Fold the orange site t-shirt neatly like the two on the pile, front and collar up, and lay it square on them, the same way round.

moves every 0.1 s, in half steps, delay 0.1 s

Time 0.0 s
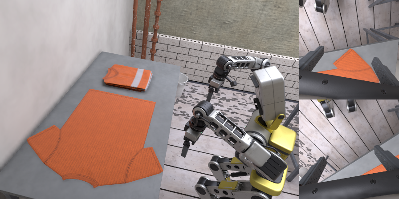C539 R607674481500600500442500419110e671634510 L565680396500600501442500419110e621646355

hold
R500496500 L500496500
R500482500e500482500 L500482500e500482500
R500466500e500464500 L500466500e500464500
R500454500e500454500 L500452500e500454500
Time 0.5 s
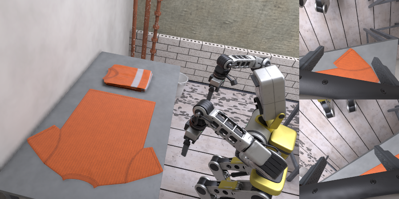C539 R607671481500600500442500419110e671633510 L565678396500600501442500419110e621645355

R500446500e499456497 L500446500e501454503
R500448500e499458497 L500448500e501454503
R500454500e500458500 L500456500e500458500
R500460500e499458502 L500460500e500458500
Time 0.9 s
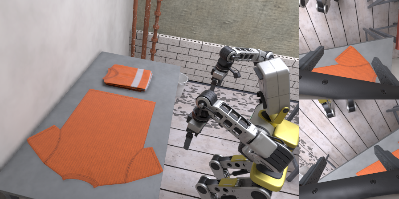C539 R607660481500600500442500419110e671623510 L566667396500600501442500419110e621635356

R500460500e500458500 L500460500e500458500
R500464500e502458501 L500464500e501460498
R500474500e502460504 L500474500e499464494
R500488500
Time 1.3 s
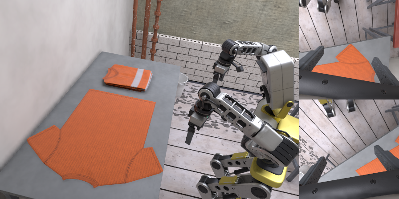C539 R607652481500600500442500419110e671614510 L565659396500600501442500419110e621626356

L500498500
hold
hold
hold
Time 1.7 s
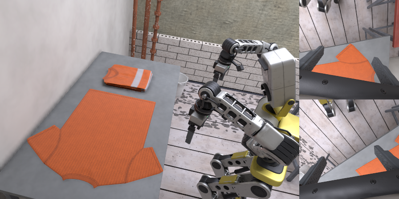C539 R607652481500600500442500419110e671611511 L565658396500600501442500419110e621624355

B500500501
B500500510
B500500525
R499500497 L501500498 B500500541
B500500554
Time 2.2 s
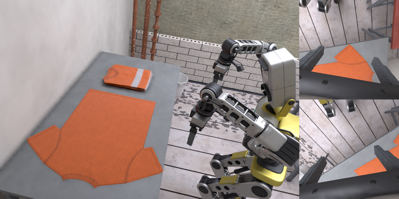C539 R606652480500600500444500417110e669611510 L566658394500600500443500418110e624624353

L501500498 B500500564
L501500498 B500500570
B500500571
B500500567
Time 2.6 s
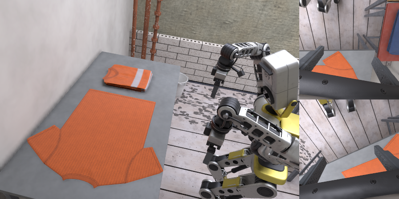C539 R601652464500600500461500408110e657611506 L578658372500600501460500408110e642624344

B500500559
B500500548
B500500533
B500500516
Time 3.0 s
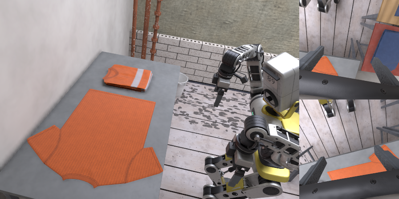C539 R598652448500600500478500403110e646611500 L593658354499600501477500403110e660624338

R499500502 L498498503 B504500504
B513500499
B525500499
L496502500 B537500500
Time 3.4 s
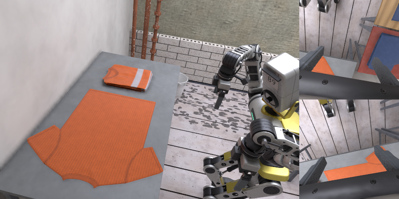C539 R597651447500600500480500402110e643611500 L593658353499600501480500402110e661624338

B548500500
B556500500
B561500500
B565500500
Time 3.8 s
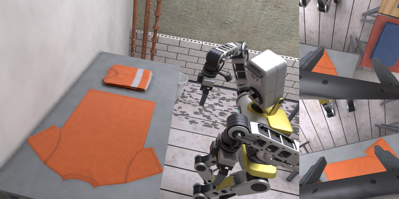C539 R581652450500600500480500402110e624611504 L577658356499600500480500402110e642624342

B566500500
B565500500
B562500499
B556500499
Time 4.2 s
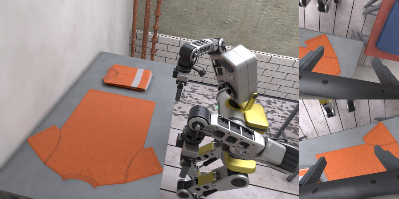C539 R550652456500600500480500402110e597611509 L546658362500600500480500402110e614624347

R502500501 B548500500
B539500500
B528500500
B516500500
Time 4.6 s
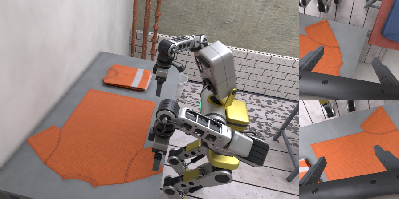C539 R529652461500600500480500402110e576611514 L525658366500600500480500402110e593624352

hold
hold
hold
hold
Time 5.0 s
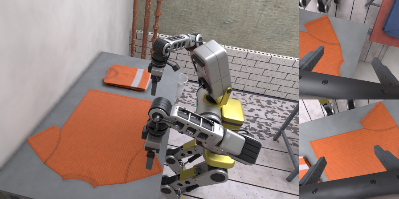C539 R525652461500600500480500402110e572611515 L522658367500600500480500402110e589624352

hold
hold
R498500541500514500500
R497500581500528500500
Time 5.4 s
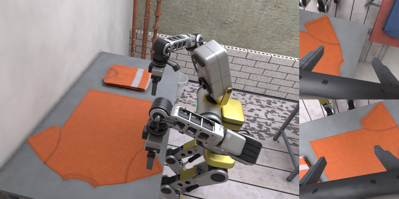C539 R525652461500600500480500402110e572611515 L522658367500600500480500402110e589624352

R497498601500534500500e530490570
R498498599500536500500e534492563
R499498598500536500500e524504569
R498498599500534500500e515514570
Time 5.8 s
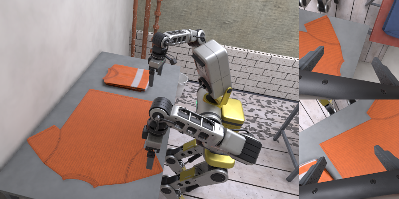C539 R525652480500600500458500409110e577610528 L522658367500600500480500402110e589624352

R496500598501534498500e516514566
R497498597501534498500e511520566
R497498597500534500500
R496500598502534501500
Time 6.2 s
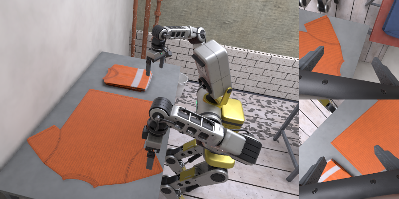C539 R524651499500600500439500421110e581613543 L522658367500600500480500402110e589624352

R496498598503536499500
R497498597500534500500e515524549
R496498598500534500500
R497500592500532500500
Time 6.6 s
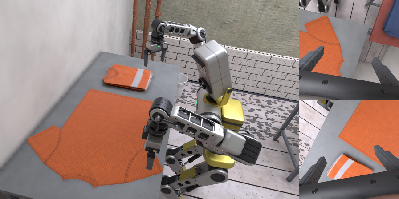C539 R524651522500600500419500442110e585617554 L522658367500600501480500402110e589624352

R499500556503520499500
R499500521503508499500
hold
hold
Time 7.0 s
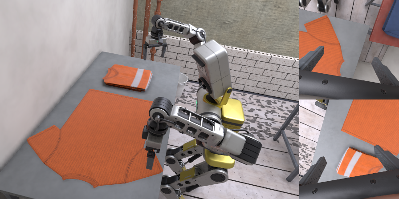C539 R523651535500600500411500455110e587620559 L522658367500600500480500402110e589624352

hold
R501490498e502490501 L500490500e500490500
R501474498e502474501 L500474500e500474500
R500458500e501460498 L500458500e499460502
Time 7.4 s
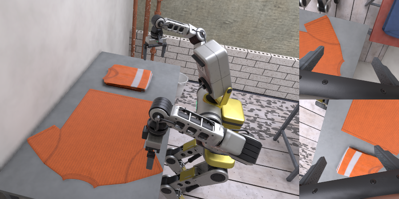C539 R523651535500600500411500455110e587620559 L522658367500600500480500402110e589623352

R500448500e499456497 L500448500e498454503
R500446500e499454497 L500448500e498454503
R500454500e501456498 L500454500e500456500
R500460500e502458501 L500460500e500458500
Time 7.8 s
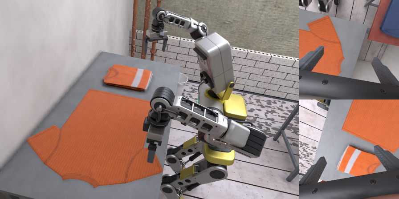C539 R523640535500600500411500455110e586611558 L522647367500600500480500402110e589614353

R500470500e502460504 L500470500e502462497
R500484500e501474506 L500484500e502476497
hold
hold
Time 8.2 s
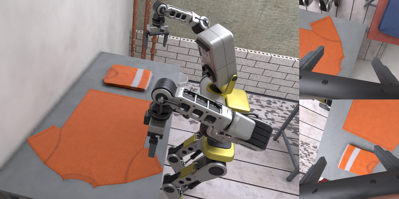C539 R523633535500600500411500455110e587603559 L522640367499600500480500402110e589606352

hold
hold
L500500500
L501504498
L504514490501502498500
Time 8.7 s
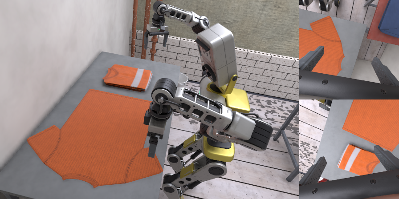C539 R523633535500600500411500455110e587603559 L522640367500600500480500402110e589606352

L505530480502504497500
L509548470503506495500
L513568468506510494500
L515584472506514494500
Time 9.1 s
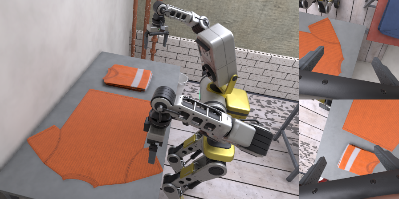C539 R523633535500600500411500455110e587603559 L523647363502600502477502403110e590610349

L514600478507522493500
L511612493508528491500e494576456
L510620511508536491500e482588456
L504622531507546493500e472590462
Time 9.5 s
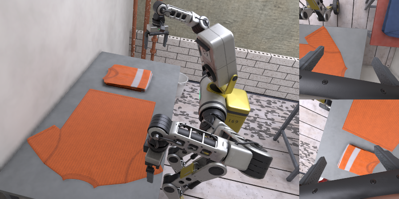C539 R523633535500600500411500455110e587603559 L526667359508599507463509407110e591624339

L501618552507554497500e462590470
L501610571507560500500e452586480
L500598584506564501500e442582488
L499584593504568505500e432574496
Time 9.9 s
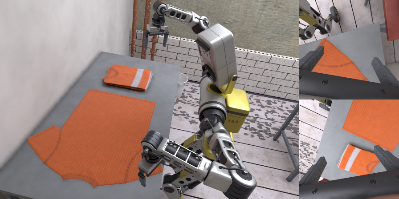C539 R523633535500600500411500455110e587603559 L526693369514599508432515429110e583643333

L500566599504570509500e430562504
L504550596503568511500
L508540587502564513500e434540516
L510530576502558513500e440528517
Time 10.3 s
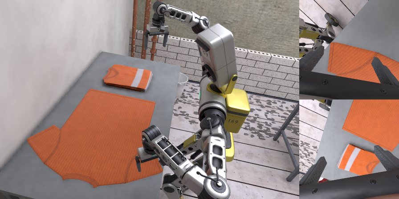C539 R523633535500600500411500455110e587603559 L527708390511599503405511472110e568657334

L510520565502552513500e446512519
L508512552500542512500e456506518
L508508537499532509500e468506513
L507506523500520504500e480506509
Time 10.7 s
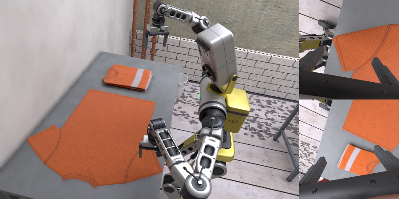C539 R523634535500600500411500455110e587603559 L528713404502600500401502510110e557661338

L505502510e491498504
L501500503500502500500e497496501
L500500500
hold
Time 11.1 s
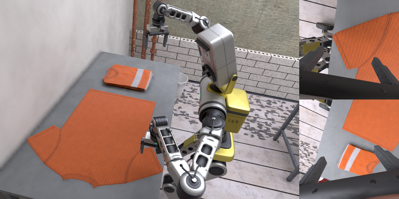C539 R523633535500600500411500455110e587603559 L530713407500600500402500519110e554662339

hold
hold
R503540499500506500494 L503508499500500500494
R504578500500514500487e504532540 L504516498500500500487
R505596503500518500500 L506518499
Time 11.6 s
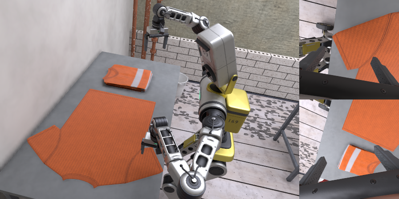C539 R524639535500600501409500458110e587604560 L530715407500600500402500520098e554662339

R506592501499518502481 L504518500500500500494
R507592500499518502500e501538536 L506518499
R507592500498518499474e493548538 L506518499500500500493
R506594501498518499500e493546531 L506518499
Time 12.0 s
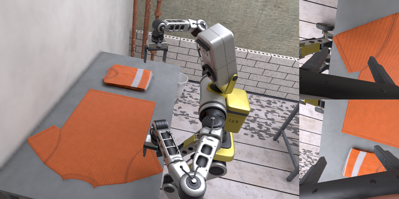C539 R525659535500600500404500471096e588612569 L531718406500600500402500520085e555662339

R506594501500518500493e496540526 L506518499502500501494
R506592501500518500500e492544525 L507518497
R504592500500518500494e491542523 L506518499500500500493
R504592500500518500500e489546521 L506518499
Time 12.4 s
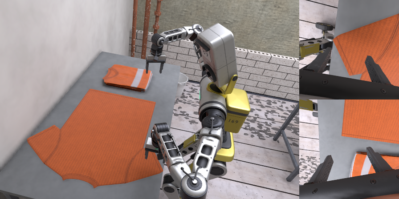C539 R526679535500600500401500484072e586621575 L532722406500600500402500520072e556663338

R506592501500516500493e489550521 L506518499500500500493
R506592501499516502500 L506518499
R506592501499518502494e491548515 L506520499500500500494
R507592500500518500500e485544509 L506520499
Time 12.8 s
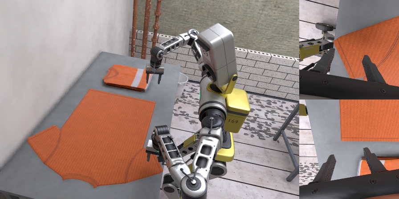C539 R527697535500600500400500495064e584631579 L533726406500600500402500520064e557664338

R506594501500518500493e486542508 L504518498500500500493
R506592501500518500500e486548508 L504518498
R506592501500518500494e484550507 L506518499500500500494
R504592500499518502500 L506518499
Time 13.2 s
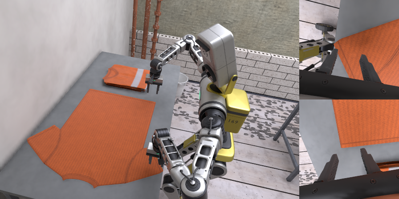C539 R529717536500600500400500509051e581641581 L534730405500600500402500520051e557665338

R507586500499516502500e487548502 L506518499
R504554500500510500500e495538504
R502518501
L500500500
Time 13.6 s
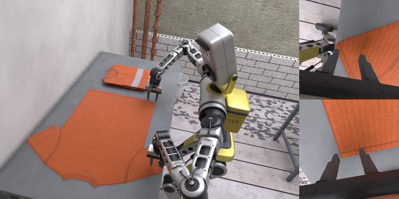C539 R530733536500600500402500519045e578650582 L535733405500600500402500520045e557665338

R501500498
R500502500 L500502500
R498512499 L500510500
R497522501 L500522500
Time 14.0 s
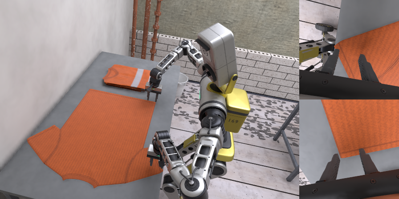C539 R530734536500600500402500520045e578651582 L535734405500600500402500520045e557665338

R497524501 L500526500
R500522500 L500522500
R500518500 L500516500
R500512500 L500512500
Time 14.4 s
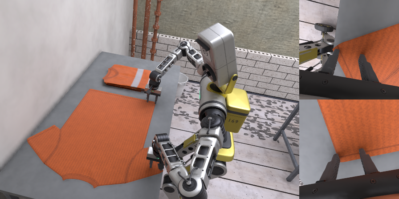C539 R529738536500600500402500520045e576653581 L535738405500600500402500520045e557667338

R500506500
L500502500
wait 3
R500504500 L500504500
R500506500 L500506500
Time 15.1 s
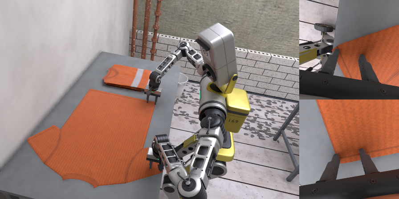C539 R529740536500600500402500520045e576653581 L535740405500600500402500520045e556667338

hold
hold
R497504501500500500492 L497504501500500500493
L497504501500500500490
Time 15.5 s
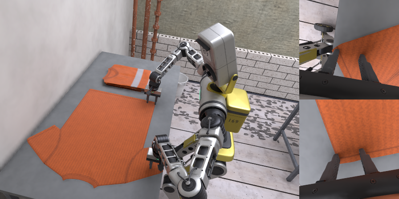C539 R529740536499600500402500520045e576653581 L535740405500600500402500520045e556667338

R494504501 L494504501
R494504501498500499490 L494504501500500500493
R494504501498500499490 L493504500
R496504500501500498497 L493504500500500500497
